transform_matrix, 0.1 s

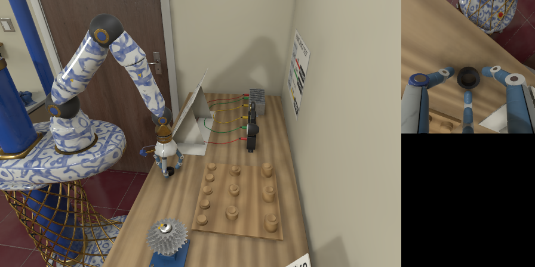R 411 -16 842, -1 0 -100, 8 100 0, 59, tips 0 -38 147, 33 19 146, -32 19 146. Base. Camera 572 -838 1553, -2 84 -55, 100 0 -3
matrix: -0.997 0.082 -0.007 0.411 0.082 0.997 0.002 -0.016 0.007 0.001 -1.000 0.842; gripper: 0.059; thumb: 0.000 -0.038 0.147; index: 0.033 0.019 0.146; middle: -0.032 0.019 0.146
base: 0.000 0.000 0.000

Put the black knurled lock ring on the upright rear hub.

matrix: -0.997 0.081 -0.003 0.410 0.081 0.997 0.001 -0.015 0.003 0.000 -1.000 0.837; middle: -0.033 0.019 0.146
